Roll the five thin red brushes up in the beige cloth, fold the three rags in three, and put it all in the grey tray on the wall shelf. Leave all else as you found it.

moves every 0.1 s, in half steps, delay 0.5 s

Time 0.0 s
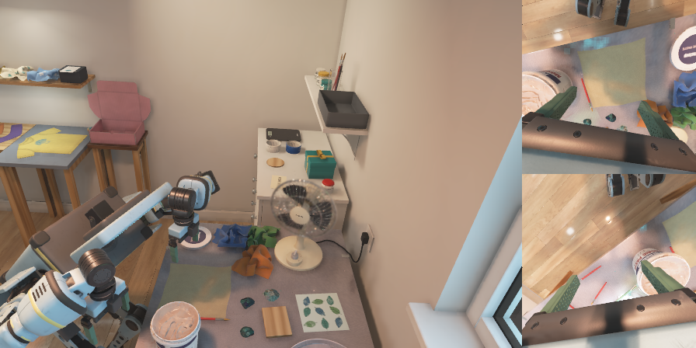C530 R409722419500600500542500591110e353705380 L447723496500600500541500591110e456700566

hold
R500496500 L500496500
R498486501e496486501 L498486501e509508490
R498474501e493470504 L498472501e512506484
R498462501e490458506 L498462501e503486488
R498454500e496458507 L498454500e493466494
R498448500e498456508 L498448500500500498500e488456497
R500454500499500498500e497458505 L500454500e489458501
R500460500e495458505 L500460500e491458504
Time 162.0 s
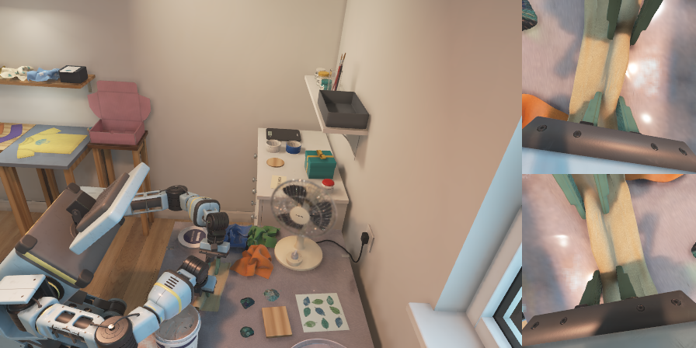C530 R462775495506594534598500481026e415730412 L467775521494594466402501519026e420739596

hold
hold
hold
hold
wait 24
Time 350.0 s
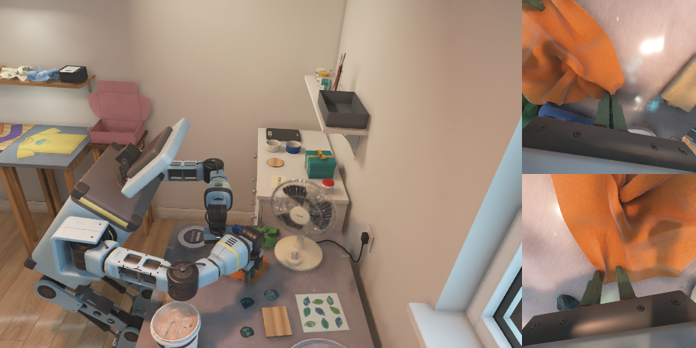C530 R505776515500600500552500585025e452721460 L471770542500600500402500482002e458715617

hold
R500506500500500500497
hold
R498506500500500500497
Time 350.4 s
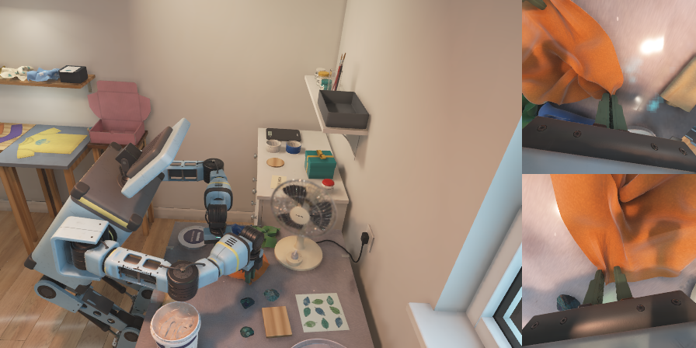C530 R505776515501600500552500585019e452721459 L471770542500600500402500482002e458715617

hold
R500508500500500502497
hold
R500506500500500500497
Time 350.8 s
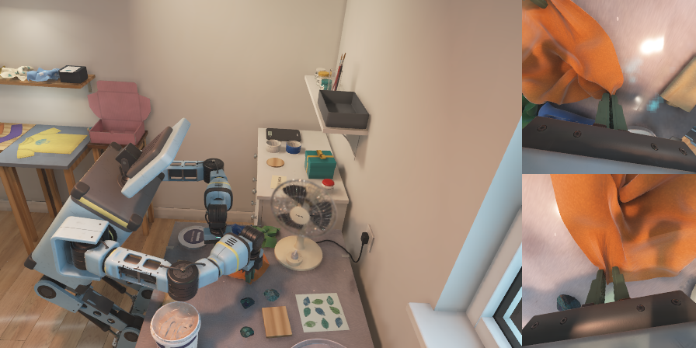C530 R505776515501600500552500585014e452721459 L471770542500600500402500482002e458715617

hold
hold
hold
hold
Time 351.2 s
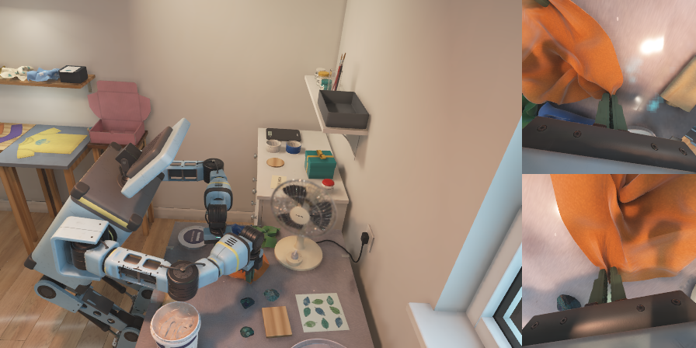C530 R505776515500600500552500585007e452721459 L471770542500600500402500482002e458715617

R498500500501502504497 L502498500496500499500e499494506
R498492500502502507500 L502496500494498499500e499494514
R499484498505502505500 L502492500492498500500
R498476493505506505504 L502488500492498500500
R497464489506512508500 L504476499490496498500
R493460486506520510500 L504470499490496498500
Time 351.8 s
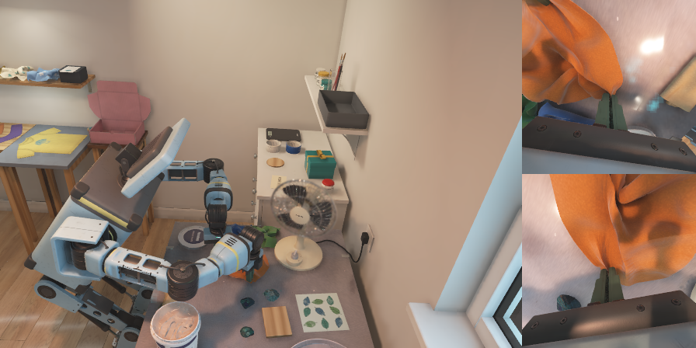C530 R505776515500600500552500585002e452721459 L471770542500600500402500482002e458714618

R492454482508524510500 L506464501488496497500
R491450479508524510500 L508460502488496497500
R489448479508522510500 L508458500488496499500
R487448478508524508500 L509456498488496499500
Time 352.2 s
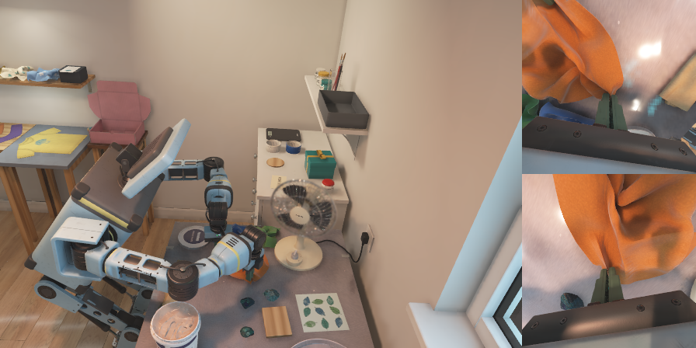C530 R504772515496600503555500583003e452720458 L471768542501600494402500481002e458713621

R483448477505526505500 L509456496492500498500
R481448475503530503500 L508454494496504499500
R478448474502530500500e483472461 L509452490498506500500
R476448473502530500500 L509452490500508500500
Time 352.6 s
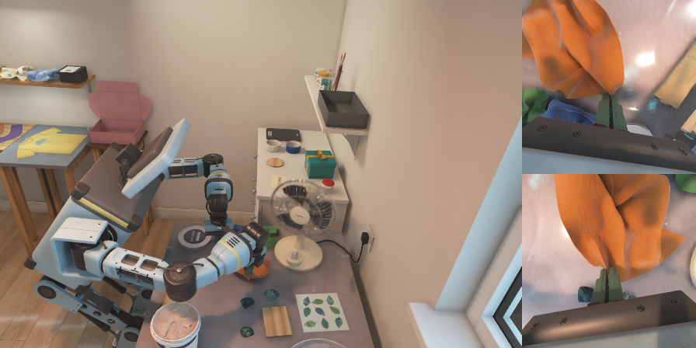C530 R502762510489599510569500573003e450716454 L473760542503599486403500477002e457711625

R474448473500530502500 L509452490500508500500
R476448473500530502500 L509452490498508500500
R475448475502530500500 L509452490498506500500
R473450477502530500500 L507452489500506500500
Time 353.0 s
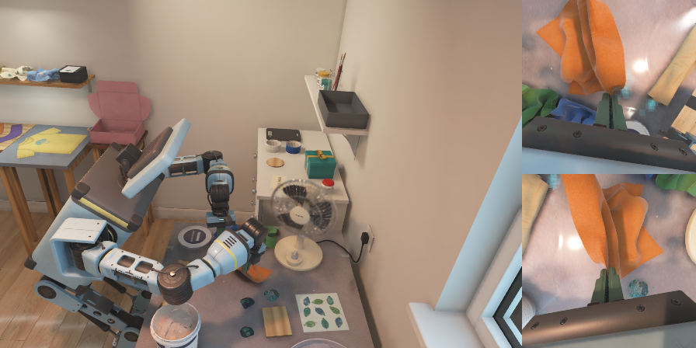C530 R499750505489598516582500557003e447712446 L475750541504598481402500478002e456707625

R468452478500526502500 L503454488500510500500
R468454480500524502500 L500456490500512500500
R465456483500522500500 L500456490500512500500
R463456483498520500500 L500456490502510500500
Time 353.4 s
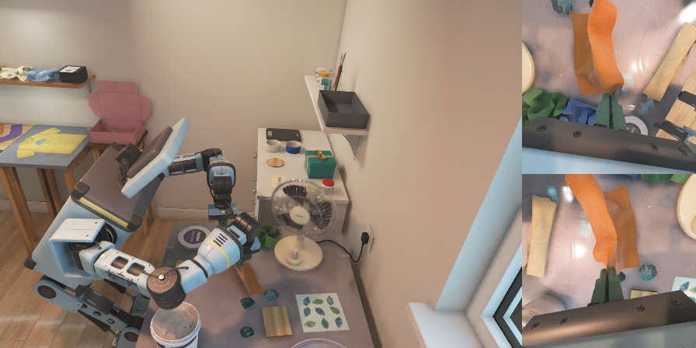C530 R493739500492598518593500538003e443707438 L476740539503598479401500484002e456702622

R463456485498520500500 L499456489502512499500
R463456485500520500500 L499458489502512499500
R463456485500522502500e473470477 L499458489500512500500
R465458485498520501500e470456480 L498460491500510500500
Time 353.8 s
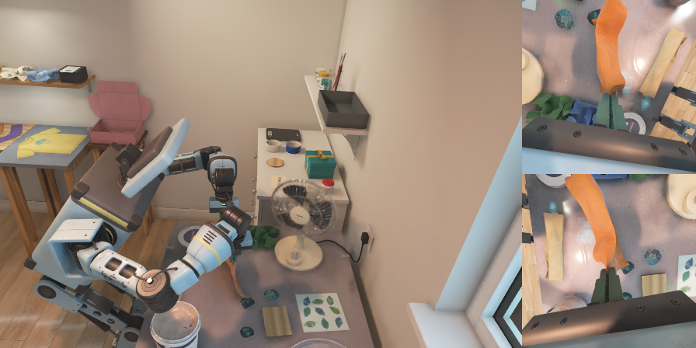C530 R486729495496598520598500519003e438703432 L477730537502598479400500491002e456697618

R478474490498512500500e480468489 L499474496500506500500
R493492496500504500500e491492494
L502500499
hold
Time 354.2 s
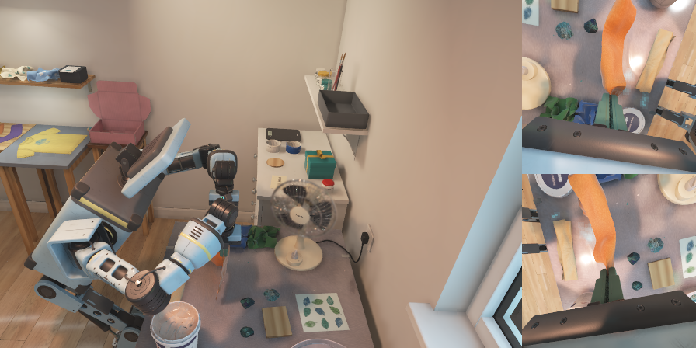C530 R478719491499598520600500504003e433698427 L477720534500598481400500499002e455692613

hold
hold
hold
hold
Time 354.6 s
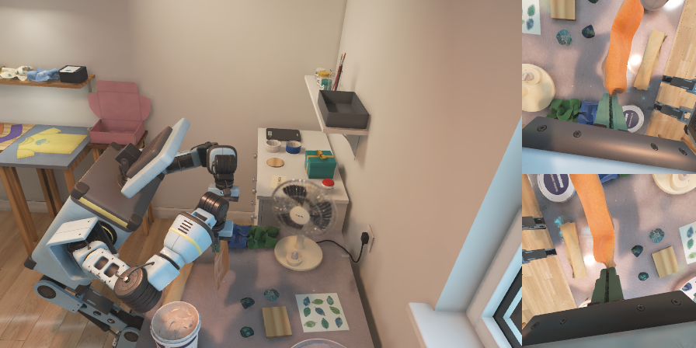C530 R474715490501598519600500497003e430694425 L477716533499598481400500503002e455690612

hold
hold
hold
hold
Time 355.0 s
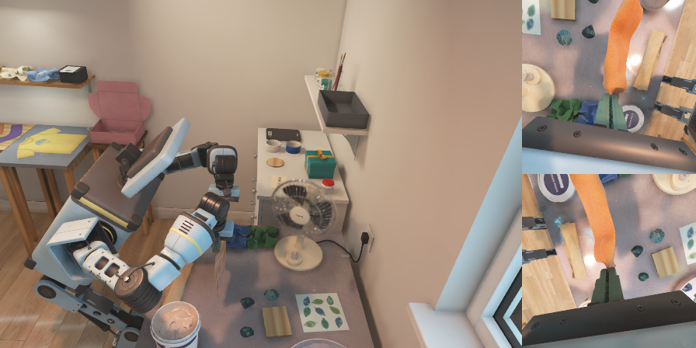C530 R474715490501598519600500497003e430694425 L477716533499598481400500503002e455690611

hold
hold
hold
hold
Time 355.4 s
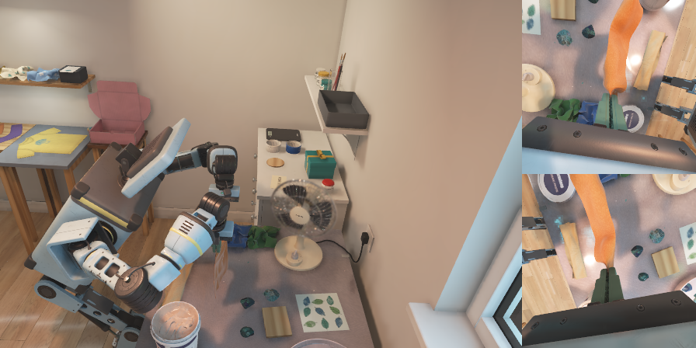C530 R474715490501598519600500497003e430694425 L477716533499598481400500503002e455691611

hold
hold
hold
hold
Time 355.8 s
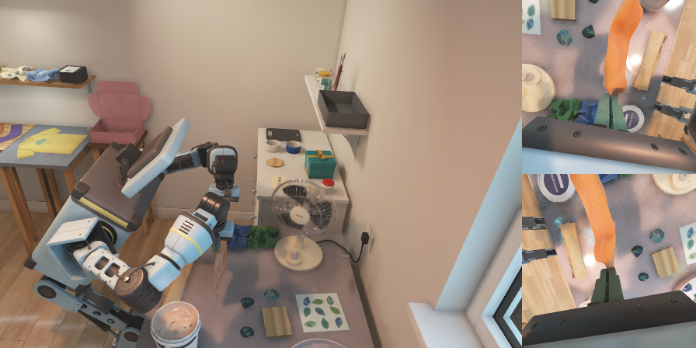C530 R474715490501598519600500497003e430694425 L477716533499598481400500503002e455691612

hold
hold
hold
hold
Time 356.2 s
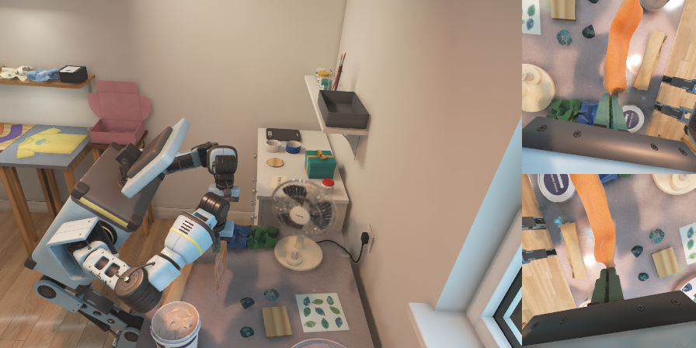C530 R474715490501598519600500497003e430694425 L477716533499598481400500503002e455691612

hold
hold
hold
hold
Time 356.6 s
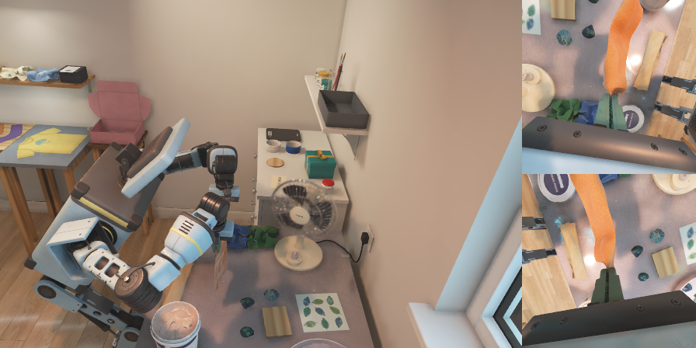C530 R474715490501598519600500497003e430694425 L477716533499598481400500503002e455691612

R502502500499500485500 L502502500499502485500
R504504501498500473500 L504506501498502473500
R502504500500500467500 L502506500500500467500e492482525
R502506500500500467500 L504504499500500467500
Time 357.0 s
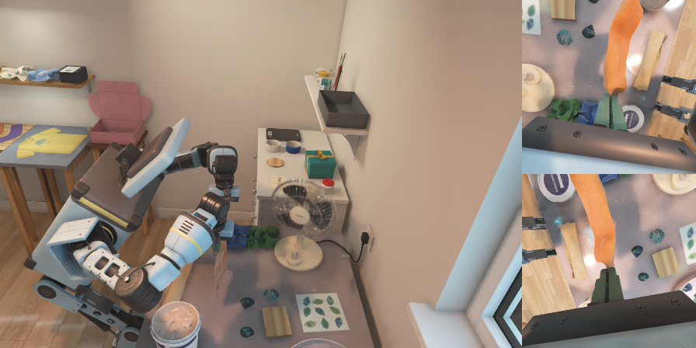C530 R474715490501598519600500497003e430694425 L477716533499598481400500503002e455691612

R504506499500500465500 L504504499498500467500
R504504499498500467500 L504504499498500467500
R504504499498500467500 L504504501498500467500
R504504501498500467500 L504502501498500467500
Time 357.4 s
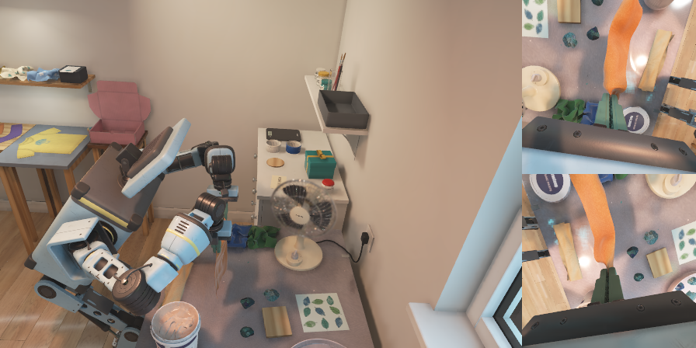C530 R475716490513597518599487497003e427695422 L477717533512597480401513504002e454689615

R504504499500500467500e471506476 L504502501498500465500
R504502499499500469500 L504502499499500469500
R500500500499500479500 L502502499500500482500
L500502500499500494500
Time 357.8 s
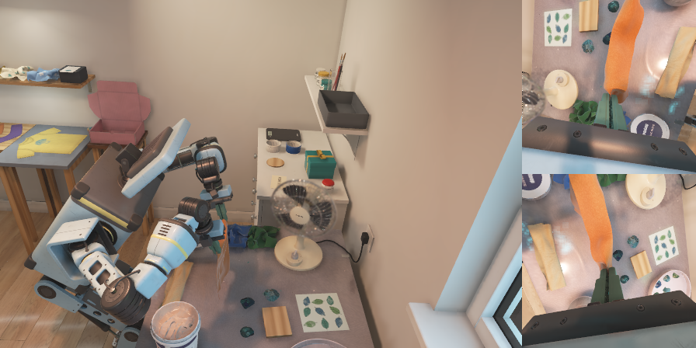C530 R476717490537591517593463497003e422697416 L478718533536591480407537503002e453687619

R502500500 L500500500
hold
hold
hold
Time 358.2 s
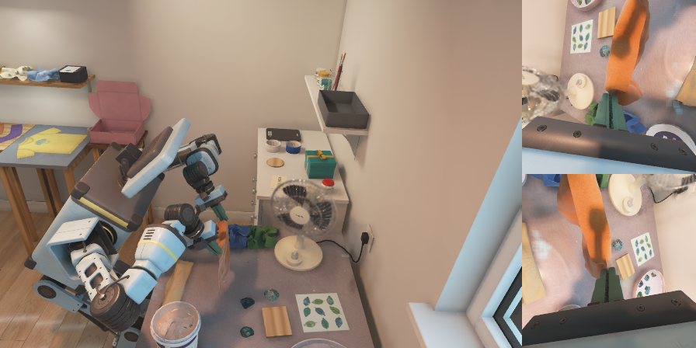C530 R477717490557580517582442497003e417699413 L479718533556580479418557503002e452685621

hold
hold
L500500500500500498500
hold
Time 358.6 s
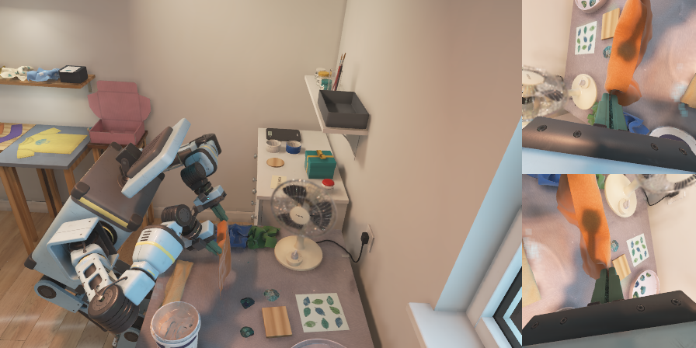C530 R477717490558579517581441497003e417699413 L479718533557580479419558503002e452685621

hold
hold
hold
hold
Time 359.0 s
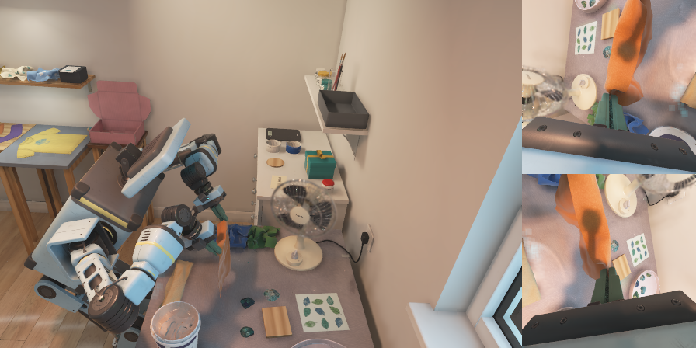C530 R477717490558580517581441497003e417699413 L479718533557580479419558503002e452685621

hold
hold
hold
hold
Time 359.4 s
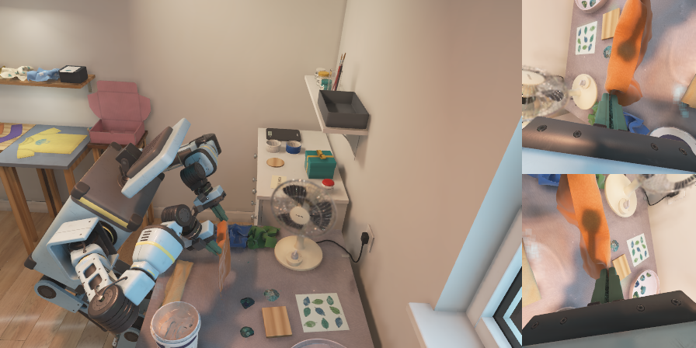C530 R477717490558580517581441497003e417699413 L479718533557579479419559503002e452685621

hold
R500498500 L500498500
R500488498 L501488502
R500478498 L501478502
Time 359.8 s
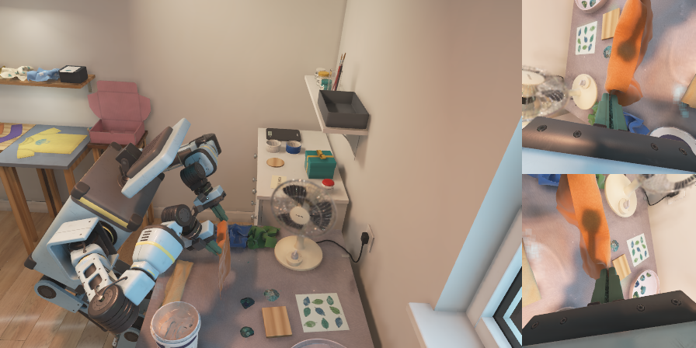C530 R477717490558580517581441497003e417699413 L479718533557579479419559503002e452685621

R500472498 L501474502
R503472497 L503474503
R503474497 L503472503
R503476497 L503474503
R502484499 L501484502
hold
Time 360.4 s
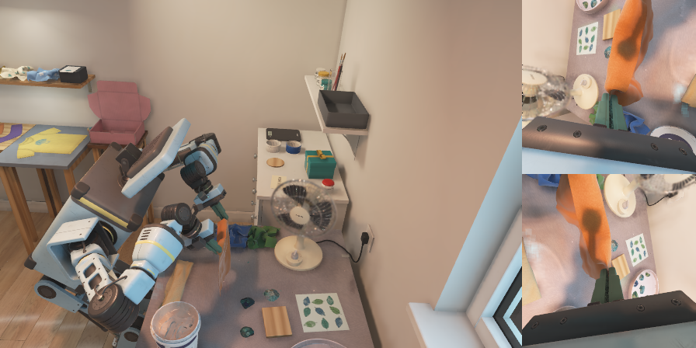C530 R477714489558580517581441497003e417697413 L479715533557579479419559503002e452684621

L500500500
hold
hold
hold
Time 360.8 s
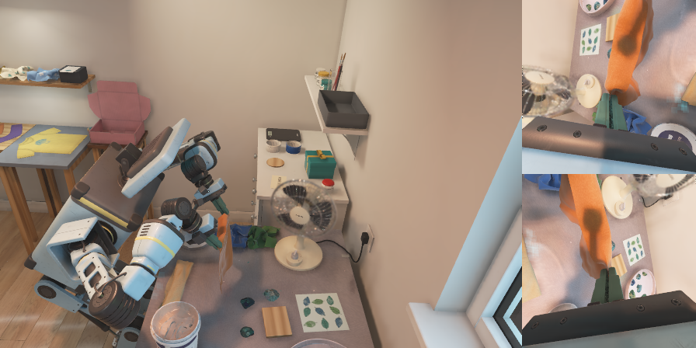C530 R477709489558580517581441497003e418695414 L480710534557579479419559503002e451682621

hold
hold
hold
hold
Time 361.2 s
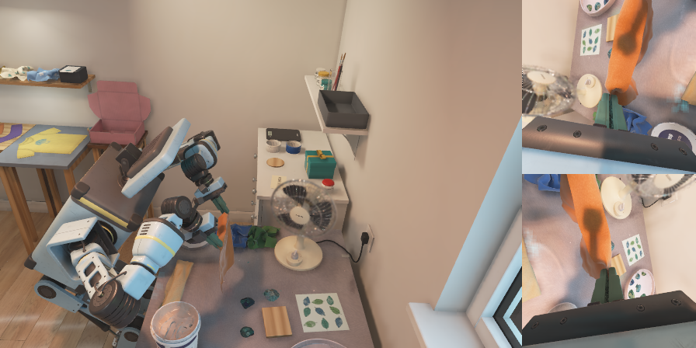C530 R477709489558580517581441497003e418695414 L480709534557579479419559503002e451681621

hold
hold
R503504497 L503504503
R508510494 L509508504
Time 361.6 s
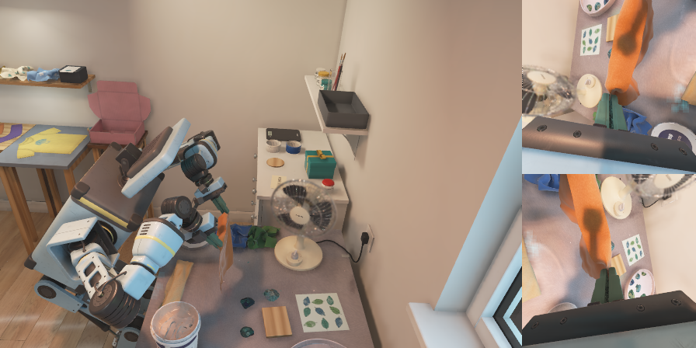C530 R477709489558580517581441497003e418695414 L480710534557579479419559503002e451681621

R510514494 L511508505
R510514494 L511508505
R510512494 L509508506
R508512494 L509508506
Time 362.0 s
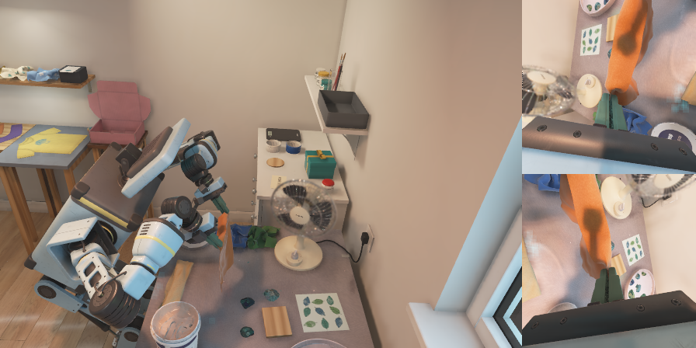C530 R477709489558580517581441497003e418696414 L480710534557579479419559503002e451682621

R505508495
hold
R500500500
hold
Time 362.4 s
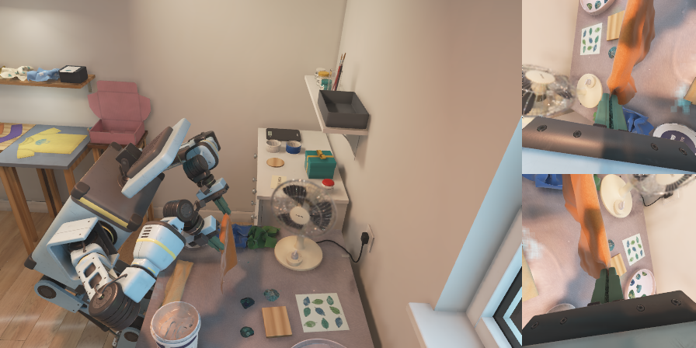C530 R479712488558580517581441497003e417697413 L482712535557579479419559503002e451683622

hold
hold
hold
hold
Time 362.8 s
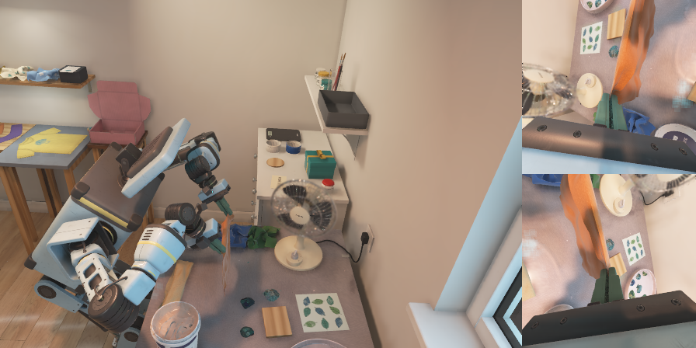C530 R480713487558580517581441497003e417698413 L483712536557579479419559503002e451684623

hold
hold
hold
hold
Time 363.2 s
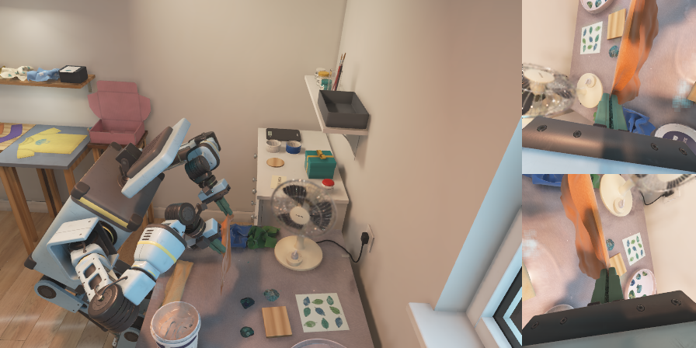C530 R480713487558580517581441497003e417698413 L483712536557579479419559503002e451684623

hold
hold
hold
hold
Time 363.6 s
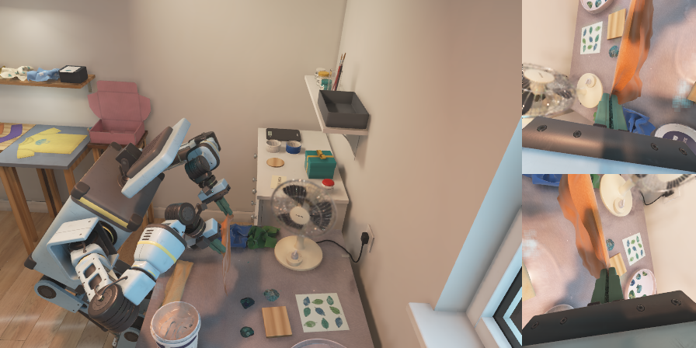C530 R480713487558580517581441497003e417698413 L483712536557579479419559503002e451684623

hold
hold
hold
hold
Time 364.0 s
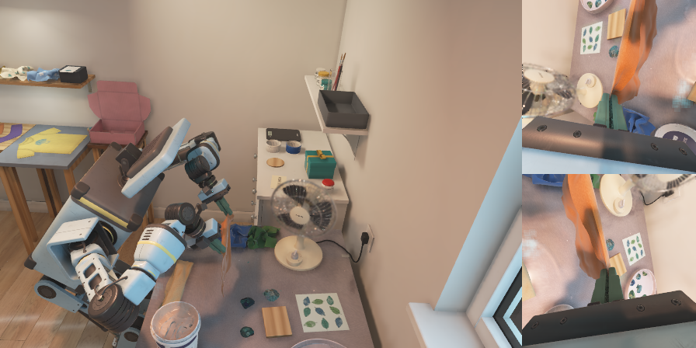C530 R480713487558580517581441497003e417698413 L483712536557579479419559503002e451684623

hold
hold
hold
hold
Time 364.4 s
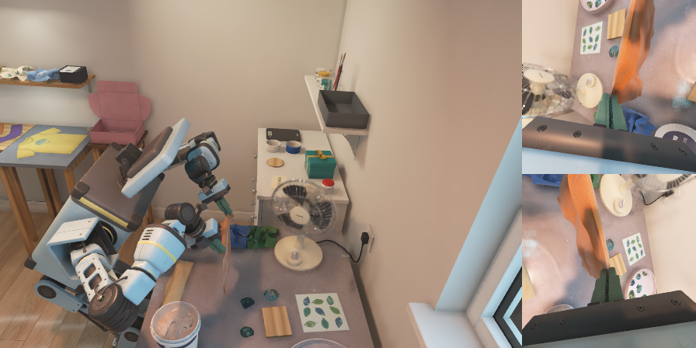C530 R480713487558580517581441497003e417698413 L483712536557579479419559503002e451684623

hold
hold
hold
hold
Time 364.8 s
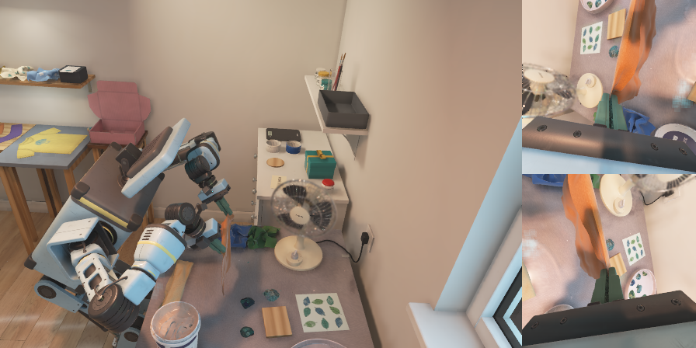C530 R480713487558580517581441497003e417698413 L483712536557579479419559503002e451684623

hold
hold
hold
hold
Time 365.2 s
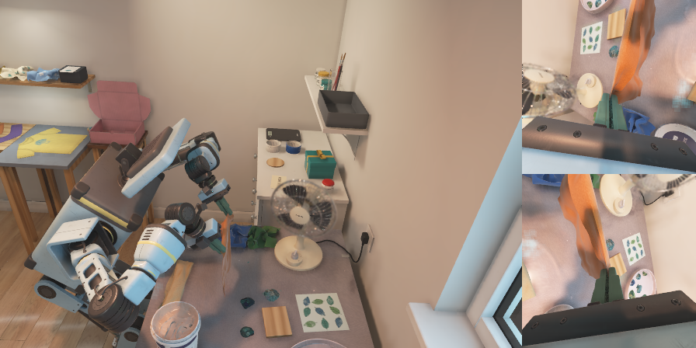C530 R480713487558580517581441497003e417698413 L483712536557579479419559503002e451684623

hold
hold
R485500501500500508500 L485498501500500508500
R470500503500500516500 L471494499502500519500
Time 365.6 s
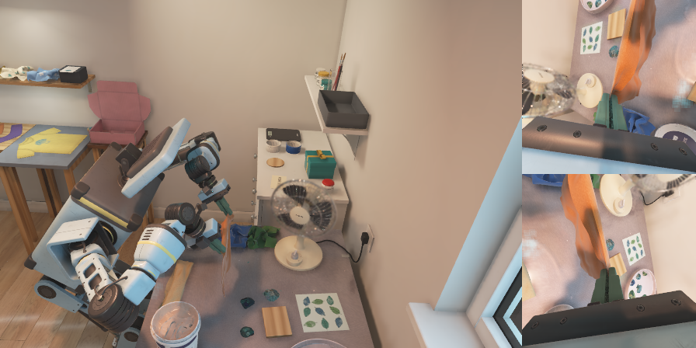C530 R480713487558580517581441497003e417698413 L483712536557579479419559503002e451684623

R464500503501500521500 L465492500501500521500
R467502502501500521500 L465494500501500521500
R467502502502500519500 L465496502502500519500
R465502502500500516500e498490501 L465498500500500516500
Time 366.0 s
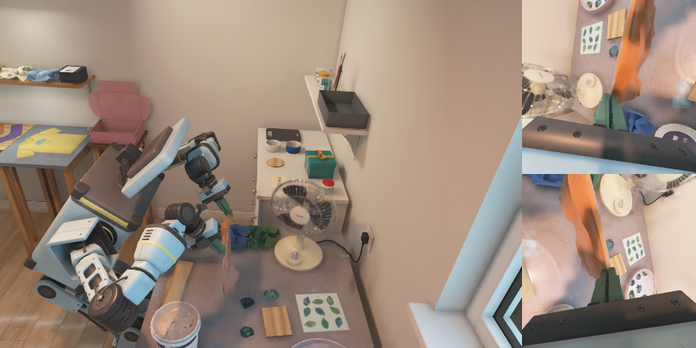C530 R479713487556581517582443497003e417698413 L482712536555581479418557503002e451684622

R465500502501500515500e494490499 L465500500501500515500
R465500502501500515500e493492496 L465502502501500515500
R467502502501500515500 L465502502501500515500
R467502502501500515500 L465500502501500515500
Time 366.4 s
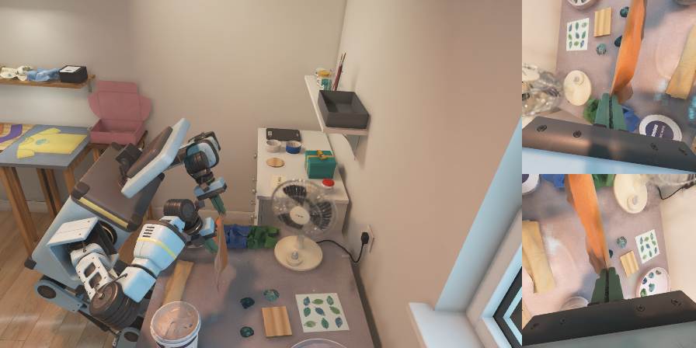C530 R472713488544588518590456497003e418696414 L474711536543588479410544503002e451683621

R467500502501500515500 L467500502501500515500
R467500500501500515500 L469502501501500515500
R473502502500500510500 L473502502501500513500
R477504501500500508500 L477502501502500509500
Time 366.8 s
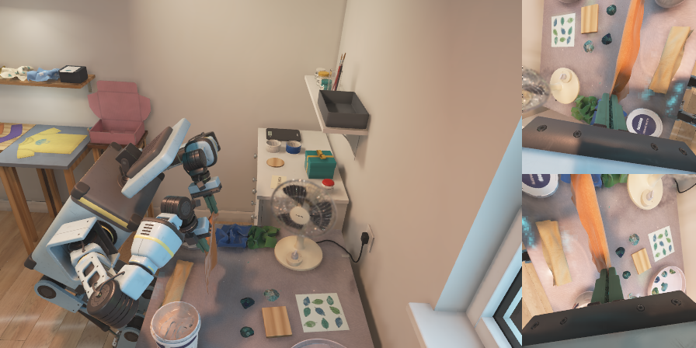C530 R464713488534592518594466497003e417695414 L467711536533592480406534503002e451683620

R482504500500500508500 L481504502501500506500
R486506499500500508500 L485506501501500506500
R492508500 L492508500
R498510501 L498510500
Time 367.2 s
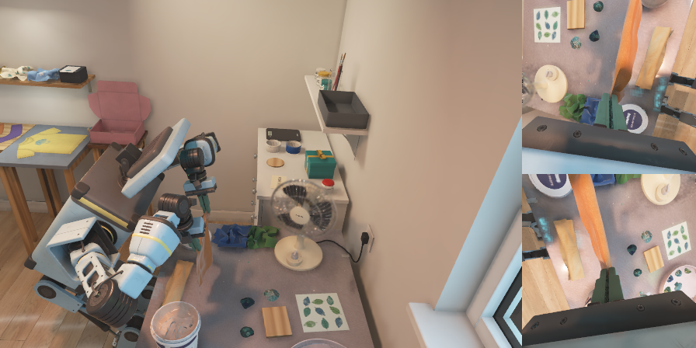C530 R457714488526595518597474497003e416694413 L460711536524595480403525503002e451683620

R502510500 L502510499
R506510499 L506510499
R508510500 L508510500
R510510500500500498500 L510510500499500498500
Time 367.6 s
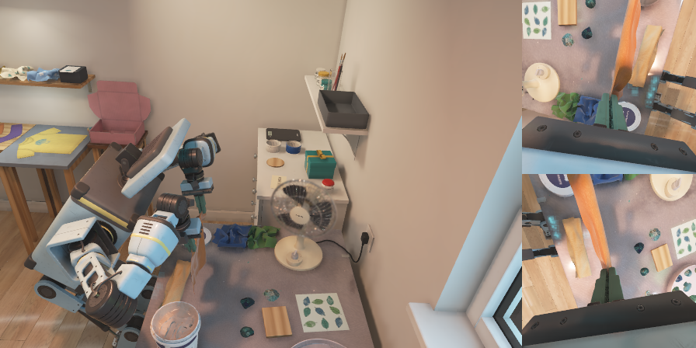C530 R454715488521596518598479497003e416695413 L457712536520596481402521503002e452683620

R513510499 L512510501e498498508
R513510499499500496500 L514510501501500496500e499498504
R515510499 L515510499
R516512500499500496500 L515512499499500498500
